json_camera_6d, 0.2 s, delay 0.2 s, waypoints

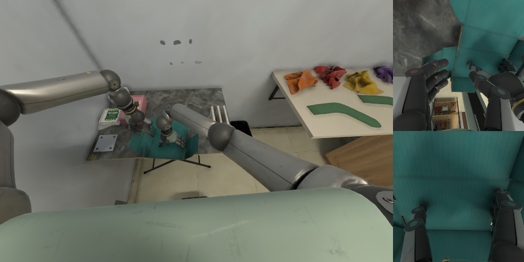R -155 86 821, 0 54 84, 100 -4 2, 126, tips 0 -74 146, 23 74 147, 0 74 147, -23 73 147. L -293 -10 739, 12 59 80, 99 -11 -7, 40, tips 0 30 145, 23 -28 147, 0 -28 147, -23 -28 147. Camera 753, 0 -55 -84
{"right": {"position": [-0.155, 0.086, 0.821], "rotation": [-0.043, -0.838, 0.544, 0.999, -0.036, 0.023], "gripper": 0.126, "thumb": [0.000, -0.074, 0.146], "index": [0.023, 0.074, 0.147], "middle": [0.000, 0.074, 0.147], "ring": [-0.023, 0.073, 0.147]}, "left": {"position": [-0.293, -0.010, 0.739], "rotation": [-0.046, -0.803, 0.594, 0.991, -0.110, -0.072], "gripper": 0.040, "thumb": [0.000, 0.030, 0.145], "index": [0.023, -0.028, 0.147], "middle": [0.000, -0.028, 0.147], "ring": [-0.023, -0.028, 0.147]}}

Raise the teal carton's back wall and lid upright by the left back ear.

{"right": {"position": [-0.151, 0.099, 0.830], "rotation": [-0.061, -0.832, 0.552, 0.998, -0.050, 0.035], "gripper": 0.126, "thumb": [0.000, -0.075, 0.145], "index": [0.023, 0.072, 0.148], "middle": [0.000, 0.074, 0.146], "ring": [-0.023, 0.074, 0.146]}, "left": {"position": [-0.295, -0.017, 0.786], "rotation": [0.039, -0.710, 0.704, 0.999, 0.011, -0.044], "gripper": 0.040, "thumb": [0.000, 0.029, 0.144], "index": [0.023, -0.028, 0.147], "middle": [0.000, -0.028, 0.147], "ring": [-0.023, -0.029, 0.146]}}
